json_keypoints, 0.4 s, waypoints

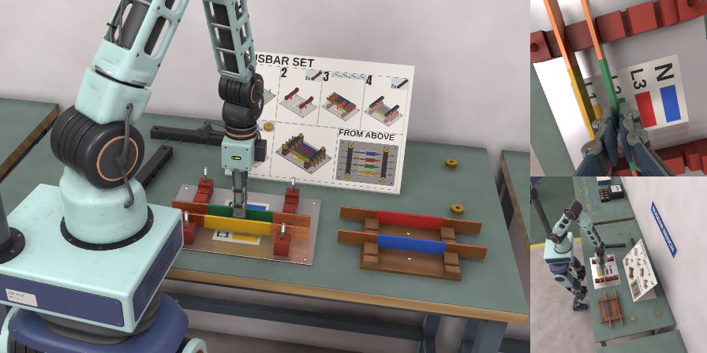R 337 -139 54, 0 -1 -100, 99 10 0, 4. Base. Camera -726 -442 860, 81 19 -55, 25 -97 3
{"arm": {"points": [337.5, -137.9, 173.6, 324.9, -139.9, 53.6, 349.1, -137.4, 53.5]}, "base": [0.0, 0.0, 0.000]}

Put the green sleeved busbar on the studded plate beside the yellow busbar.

{"arm": {"points": [337.3, -138.1, 169.4, 327.0, -139.8, 49.4, 346.9, -137.7, 49.4]}, "base": [-0.2, 0.1, 0.000]}
